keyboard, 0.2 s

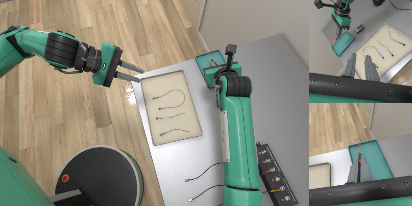R 192 577 371, 0 62 78, 98 -15 12, 4. L -82 460 267, 80 59 -2, -44 57 -69, 20. Camera 685, -6 93 35, 100 6 0

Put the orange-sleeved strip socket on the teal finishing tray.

R> d7 f21 w9 e7 j4 x4
